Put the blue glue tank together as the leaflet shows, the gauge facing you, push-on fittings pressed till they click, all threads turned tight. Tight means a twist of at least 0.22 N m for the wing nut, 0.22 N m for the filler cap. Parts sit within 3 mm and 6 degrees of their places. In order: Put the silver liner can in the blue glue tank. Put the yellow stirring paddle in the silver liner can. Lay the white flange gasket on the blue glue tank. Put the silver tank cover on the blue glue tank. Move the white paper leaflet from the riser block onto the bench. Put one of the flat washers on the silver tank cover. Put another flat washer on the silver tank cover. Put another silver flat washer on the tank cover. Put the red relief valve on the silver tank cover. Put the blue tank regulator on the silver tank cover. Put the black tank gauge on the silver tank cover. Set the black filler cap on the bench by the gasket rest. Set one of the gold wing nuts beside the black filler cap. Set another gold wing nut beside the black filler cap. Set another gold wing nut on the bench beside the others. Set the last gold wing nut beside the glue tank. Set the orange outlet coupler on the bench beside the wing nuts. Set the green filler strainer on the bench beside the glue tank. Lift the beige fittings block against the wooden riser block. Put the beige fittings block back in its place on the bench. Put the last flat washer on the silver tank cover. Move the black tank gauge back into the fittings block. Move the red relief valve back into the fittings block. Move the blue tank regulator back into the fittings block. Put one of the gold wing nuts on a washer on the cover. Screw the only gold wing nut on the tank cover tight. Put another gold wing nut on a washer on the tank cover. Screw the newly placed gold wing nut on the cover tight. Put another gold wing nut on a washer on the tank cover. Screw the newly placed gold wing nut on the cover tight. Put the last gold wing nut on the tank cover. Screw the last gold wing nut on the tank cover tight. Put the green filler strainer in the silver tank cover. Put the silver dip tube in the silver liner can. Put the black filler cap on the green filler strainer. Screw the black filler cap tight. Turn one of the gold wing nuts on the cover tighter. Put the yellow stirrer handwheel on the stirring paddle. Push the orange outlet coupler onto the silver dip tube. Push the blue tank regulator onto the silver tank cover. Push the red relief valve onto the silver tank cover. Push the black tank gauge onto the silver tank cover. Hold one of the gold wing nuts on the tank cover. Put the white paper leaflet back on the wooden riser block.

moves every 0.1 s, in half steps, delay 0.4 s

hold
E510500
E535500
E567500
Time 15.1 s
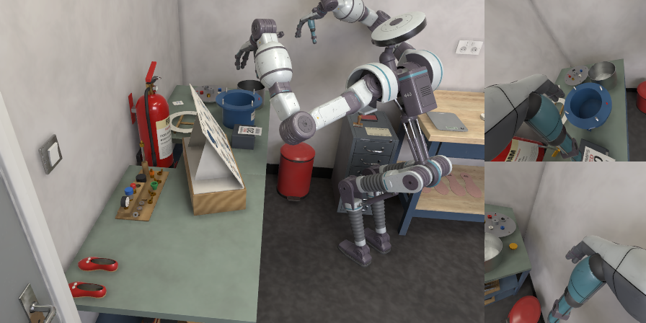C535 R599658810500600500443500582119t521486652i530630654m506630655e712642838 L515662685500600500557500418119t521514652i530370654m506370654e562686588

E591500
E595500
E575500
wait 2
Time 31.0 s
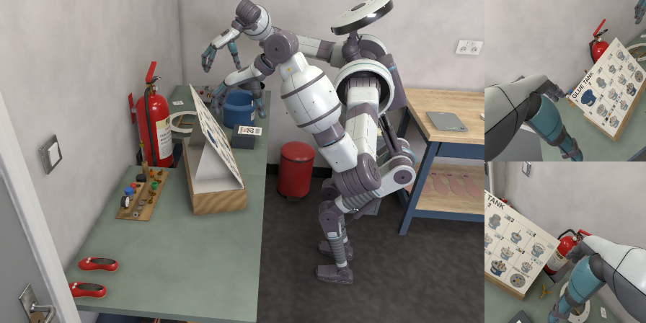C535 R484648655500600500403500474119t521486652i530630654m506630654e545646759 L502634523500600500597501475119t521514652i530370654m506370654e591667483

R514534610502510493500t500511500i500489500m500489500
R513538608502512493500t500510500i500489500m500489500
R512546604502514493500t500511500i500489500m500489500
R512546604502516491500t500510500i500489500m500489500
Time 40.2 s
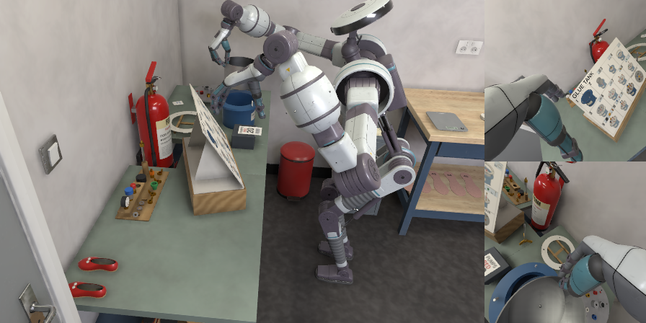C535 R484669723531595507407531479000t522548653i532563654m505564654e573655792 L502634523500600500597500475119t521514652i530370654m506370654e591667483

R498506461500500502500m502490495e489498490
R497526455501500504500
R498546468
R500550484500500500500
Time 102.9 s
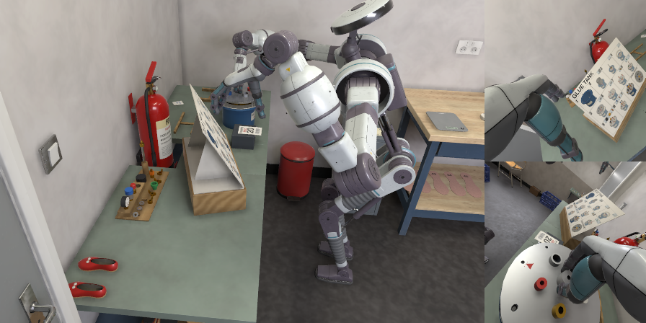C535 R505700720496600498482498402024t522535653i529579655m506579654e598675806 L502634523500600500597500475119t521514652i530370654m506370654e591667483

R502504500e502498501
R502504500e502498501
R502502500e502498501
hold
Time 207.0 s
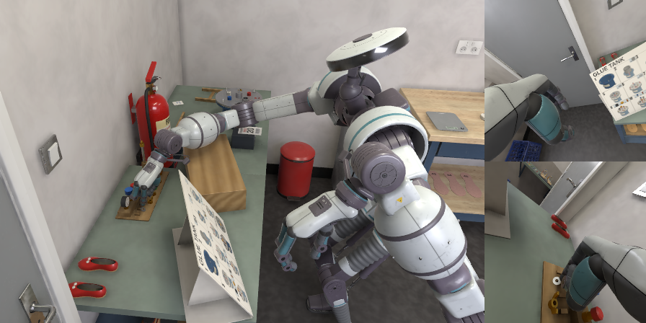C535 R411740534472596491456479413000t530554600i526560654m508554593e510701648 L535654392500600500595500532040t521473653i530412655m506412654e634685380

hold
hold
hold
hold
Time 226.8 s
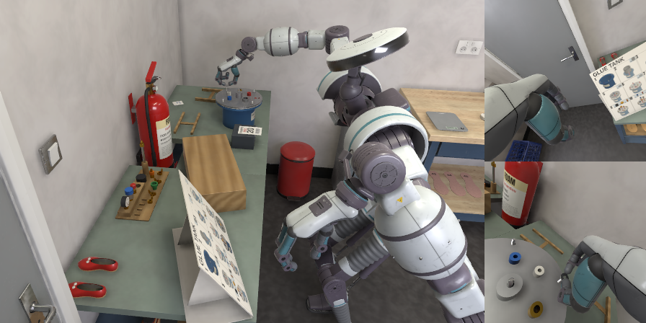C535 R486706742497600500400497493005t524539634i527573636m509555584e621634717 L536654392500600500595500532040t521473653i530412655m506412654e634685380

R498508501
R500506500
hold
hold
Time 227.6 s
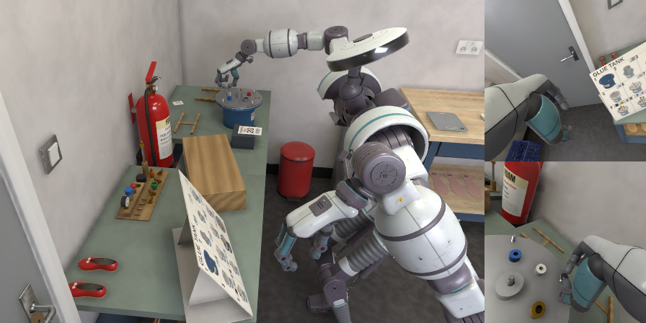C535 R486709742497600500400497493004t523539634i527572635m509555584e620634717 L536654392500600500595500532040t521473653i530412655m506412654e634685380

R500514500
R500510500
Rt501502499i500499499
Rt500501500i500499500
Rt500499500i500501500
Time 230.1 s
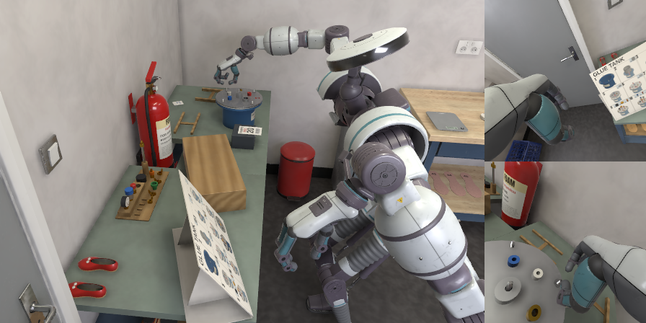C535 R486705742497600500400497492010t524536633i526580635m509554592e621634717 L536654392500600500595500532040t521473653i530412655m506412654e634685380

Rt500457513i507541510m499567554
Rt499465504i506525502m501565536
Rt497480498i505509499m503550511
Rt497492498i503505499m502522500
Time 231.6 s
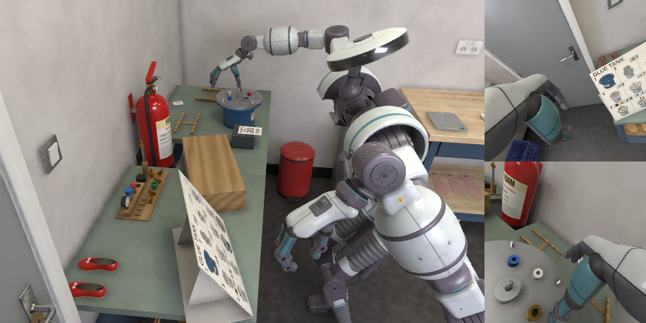C535 R486705742497600500400497493119t521486652i534630654m509630654e621634717 L536654392500600500595500532040t521473653i530412655m506412654e634685380

R480474390t500510500i500490500m500489500
R478480389t500510500i500489500m500489500
R477484387497500499500t500511500i500489500m500489500
R475488388t500511500i500489500m500489500
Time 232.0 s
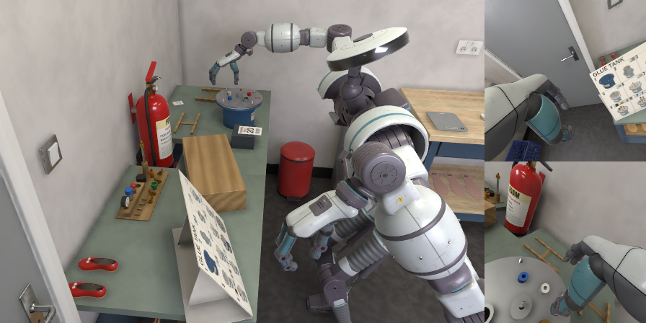C535 R484695730497600500400497493096t522502653i534616654m509620654e623632716 L536654392500600500595500532040t521473653i530412655m506412654e634685380

R475492388t500510500i500489500m500489500e464520506
R473496389t500508500i500488500m500489500e458526507
R470496388t500508500i500488500m500488500e449532507
R469500389499502498500t500508500i500489500m500488500e438538507
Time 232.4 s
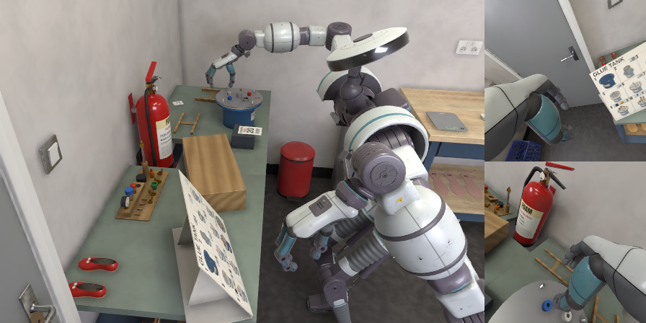C535 R481691710497600501400497493074t522513653i534605654m509608654e621630716 L536654392500600500595500532040t521473653i530412655m506412654e634685380

R467502390t500509500i500496500m500490500e428548506
R465504391t500503500i500497500m500495500
R462504391t500503500m500497500
R462508391i500497500
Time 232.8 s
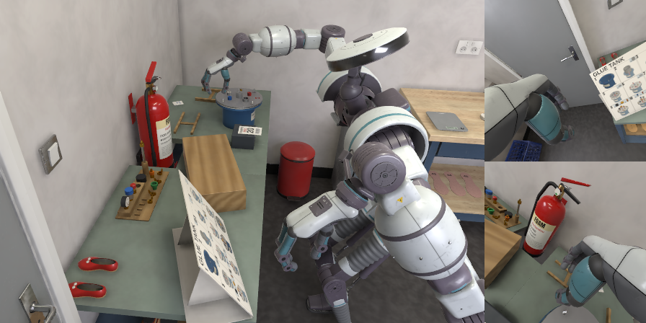C535 R475689685497600500400497493046t521525653i534589655m509593654e613634718 L536654392500600500595500532040t521473653i530412655m506412654e634685380

R461508391t500505499i500496499m500497499
R458508395500502500500t500501500i500499500m501500500e394570478
R457510393i500501500e386566467
R455512394m500501500e386562460
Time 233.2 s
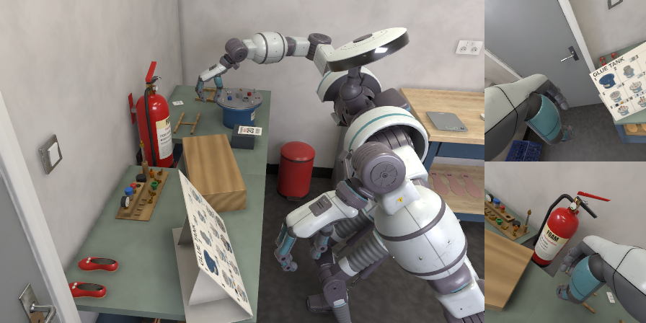C535 R468689662498600500400498494032t522532653i534583655m509584654e596645718 L536654392500600500595500532040t521473653i530412655m506412654e634685380

R454516395499500498500e387562453
R450516397e390556446
R450518397e394550440
R447516399500502500500e394542433
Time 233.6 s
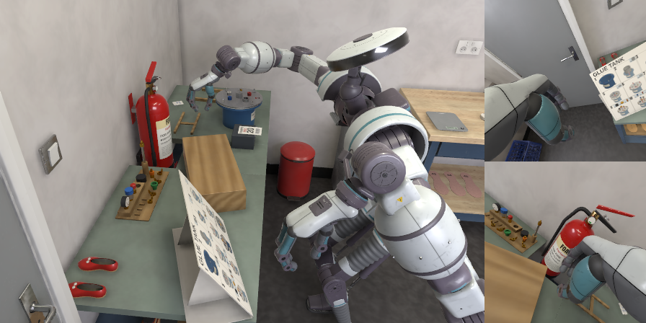C535 R461691643498600500400498495027t522534653i534581654m509582654e575659714 L536654392500600500595500532040t521473653i530412655m506412654e634685380

R447518399
R443520401
R444522403
R442524407
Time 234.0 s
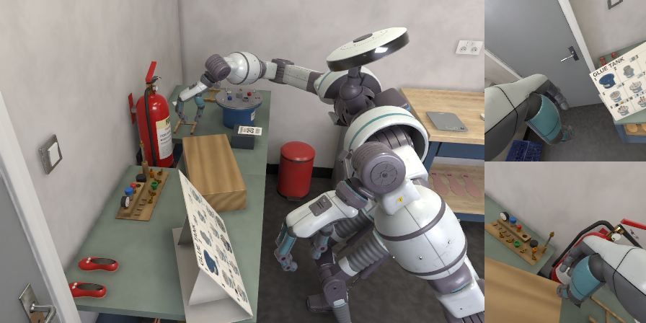C535 R449694619499600499400499495029t521533653i534582654m509583654e552671703 L536654392500600500595500532040t521473653i530412655m506412654e634685380

R438524408500502500500
R436526409e427516417
R434526409
R431530412501500502500
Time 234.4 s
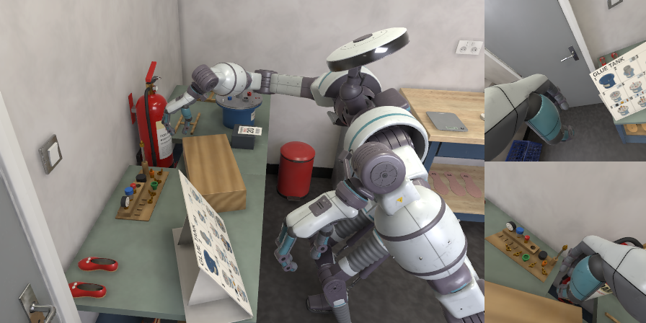C535 R438698599500600499400500496029t521533653i534582654m509583654e532679688 L536654392500600500595500532040t521473653i530412655m506412654e634685380

R430534415
R429536421
R426538424e455508415
R425544430e459506418
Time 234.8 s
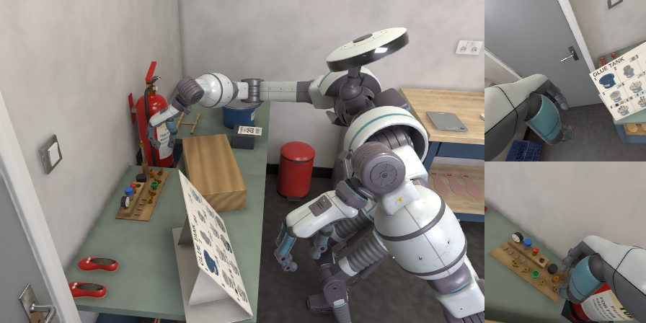C535 R425703580500600500400500497029t521533653i534582654m509583654e517683671 L536654392500600500595500532040t521473653i530412655m506412654e634685380

R429550437e466508423
R447556454
R465546474
R484532493
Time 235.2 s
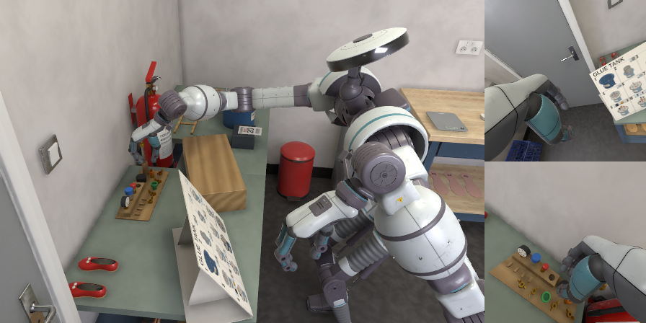C535 R411710563501600500400501497029t521533653i534582654m509583654e506686652 L536654392500600500595500532040t521473653i530412655m506412654e634685380

hold
hold
hold
R497526504500502500500
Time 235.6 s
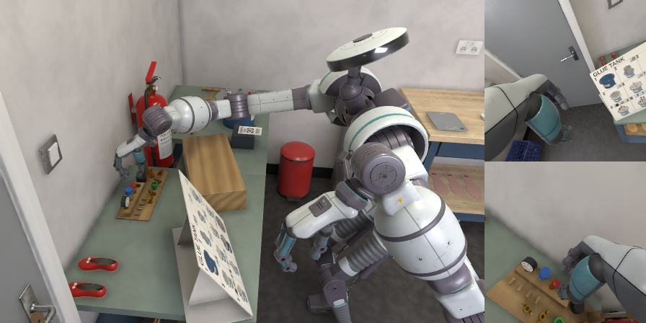C535 R399720553501600500400501497029t521533653i534582654m509583654e501688639 L535654392500600500595500532040t521473653i530412655m506412654e634685380

R497550504
R497560504
R499546503
R501526502
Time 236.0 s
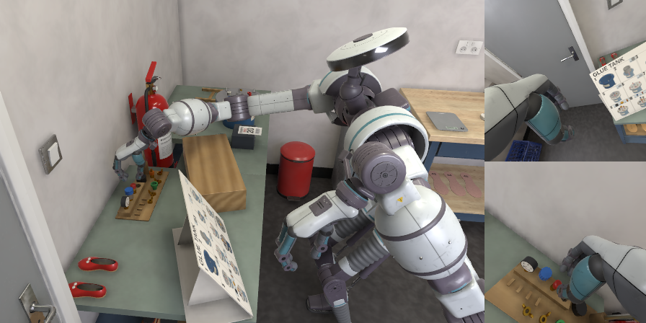C535 R399722553500600500400500497029t521533653i534582654m509583654e501689639 L536654392500600500595500532040t521473653i530412655m506412654e634685380

R500508500500500500500
hold
Rt500502500i500499500m500499500
Rt500506500i500496500m500496500
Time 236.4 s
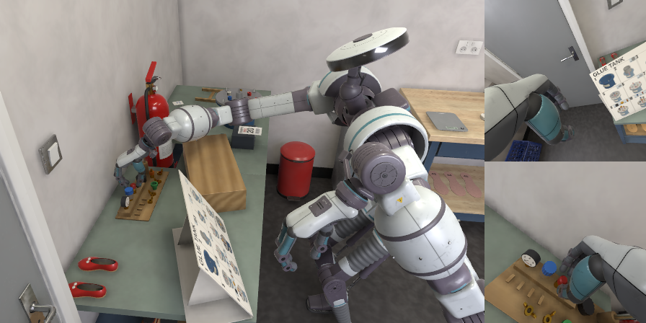C535 R398732553500600500400500498029t521533653i534582654m509583654e503694638 L535654392500600500595500532040t521473653i530412655m506412654e634685380

hold
Rt500505500i500495500m500496500
Rt500505500i500495500m500496500
Rt500505500i500495500m500496500
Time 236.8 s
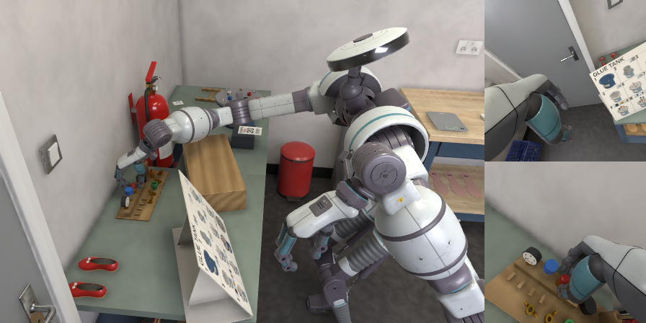C535 R398733553500600500400500498029t521534653i534582654m509583654e503694638 L536654392500600500595500532040t521473653i530412655m506412654e634685380

Rt500500499i500499500m500496501
Ri500501500m500496501
Rt500502499i500499499m500501500
Rt501515496i499492498m500496497
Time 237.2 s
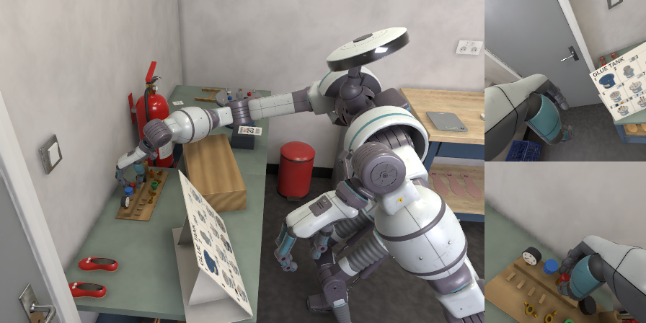C535 R398733553500600500400500498018t522540654i534577655m509578654e503694638 L536654392500600500595500532040t521473653i530412655m506412654e634685380

Rt502526492i498487496m499491495
Rt503526492i498487496m499489495
Ri497487496
R500500500
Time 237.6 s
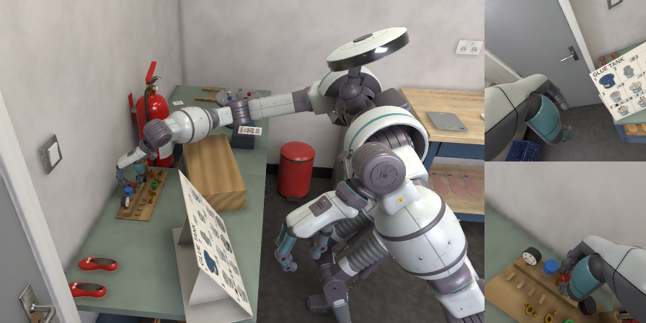C535 R398733553500600500400500498016t521539653i534576655m509574655e503694638 L536654392500600500595500532040t521473653i530412655m506412654e634685380

Ri497486495
hold
hold
R500486500e496488505
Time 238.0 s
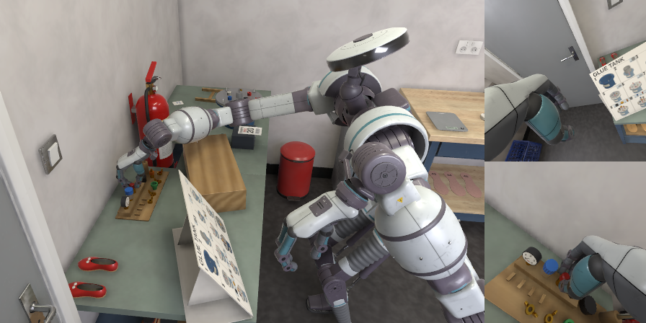C535 R398733553500600500400500498011t521544653i534576655m508574654e503694638 L536654392500600500595500532040t521473653i530412655m506412654e634685380

R499472503
R501466513t503525491i497485495m500489495
R506476527t504526490i497484494
R509488541
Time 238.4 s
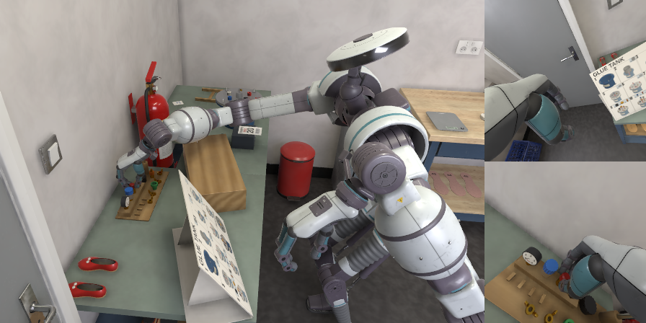C535 R398733553500600500400500498011t521544653i534576655m508574654e503694638 L536654392500600500595500532040t521473653i530412655m506412654e634685380

R509496550
R507508542
R506516527
R503514510
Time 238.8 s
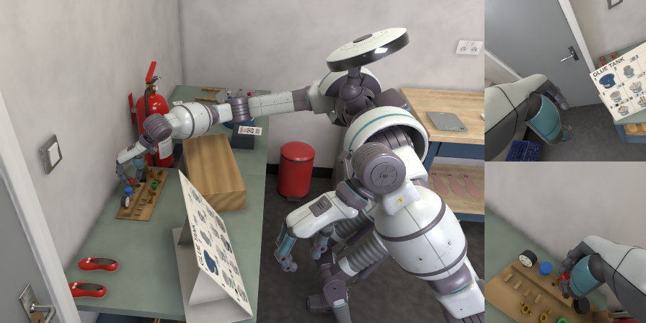C535 R399727556500600500400500498011t521544653i534576655m509574654e503691641 L536654392500600500595500532040t521473653i530412655m506412654e634685380

hold
R500500500
hold
hold
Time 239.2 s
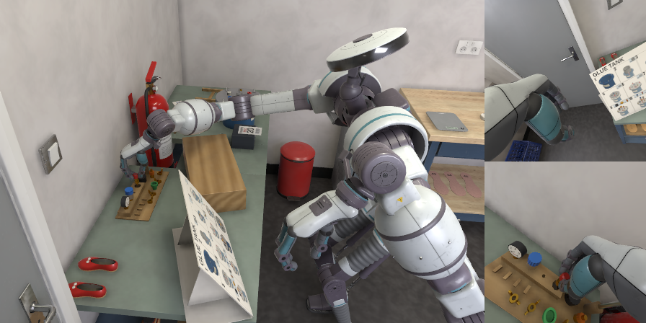C535 R400728564500600500400500498011t521544653i534576655m509574654e506693647 L536654393500600500595500532040t521473653i530412655m506412654e634685380

hold
R497512499
R497524499
R497528499e502504499
R500522500
